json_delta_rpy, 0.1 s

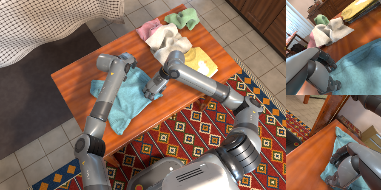R 470 -176 783, 0 -1 -100, -8 100 -1, 34, tips 17 21 124, 26 72 125, 6 72 125, -15 73 121. L 655 -128 782, 1 0 -100, -36 93 0, 34, tips 16 -22 124, 26 -72 125, 6 -72 125, -15 -72 121. Base. Camera 143 74 1834, 32 -17 -93, -50 -87 -1

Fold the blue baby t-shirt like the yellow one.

{"right": {"position": {"x": -0.3, "y": 0.2, "z": -1.2}}, "left": {"position": {"x": 0.1, "y": 0.0, "z": -1.7}}}
